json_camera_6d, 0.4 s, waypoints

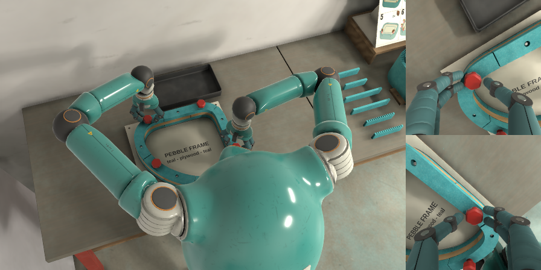R 116 39 1415, -4 51 86, 90 39 -19, 36, tips 0 -27 145, 12 25 147, -12 26 147. L -199 -62 1460, -4 51 86, 97 23 -9, 35, tips 0 27 145, 12 -26 147, -12 -25 147. Base. Camera 1325, 4 -51 -86
{"right": {"position": [0.116, 0.039, 1.415], "rotation": [0.435, -0.766, 0.473, 0.900, 0.391, -0.194], "gripper": 0.036, "thumb": [0.000, -0.027, 0.145], "index": [0.012, 0.025, 0.147], "middle": [-0.012, 0.026, 0.147]}, "left": {"position": [-0.199, -0.062, 1.460], "rotation": [0.243, -0.830, 0.502, 0.969, 0.230, -0.089], "gripper": 0.035, "thumb": [0.000, 0.027, 0.145], "index": [0.012, -0.026, 0.147], "middle": [-0.012, -0.025, 0.147]}, "base": [0.000, 0.000, 0.000]}

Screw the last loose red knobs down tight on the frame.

{"right": {"position": [0.116, 0.039, 1.415], "rotation": [0.436, -0.766, 0.472, 0.899, 0.391, -0.195], "gripper": 0.056, "thumb": [0.000, -0.037, 0.145], "index": [0.012, 0.037, 0.147], "middle": [-0.012, 0.037, 0.147]}, "left": {"position": [-0.199, -0.062, 1.461], "rotation": [0.244, -0.829, 0.503, 0.969, 0.231, -0.090], "gripper": 0.056, "thumb": [0.000, 0.037, 0.145], "index": [0.012, -0.036, 0.146], "middle": [-0.012, -0.036, 0.147]}, "base": [0.000, 0.000, 0.000]}
